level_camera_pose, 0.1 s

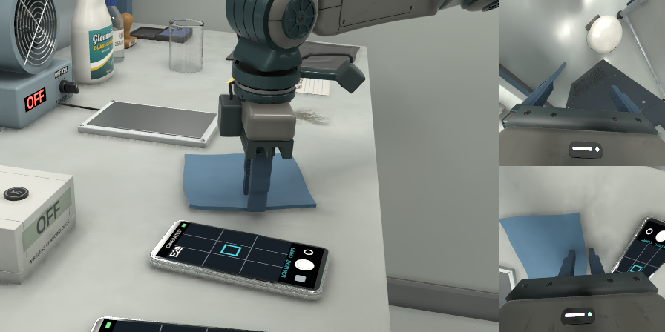R 26 293 582, -1 100 9, 15 9 -99, 25. L 250 219 -271, 0 100 0, 58 0 -82, 110. Camera 314, 3 41 91, 100 -7 0
R507573395499600509515509401025 L562555182500600500558500418110

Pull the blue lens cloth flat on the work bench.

R507574395
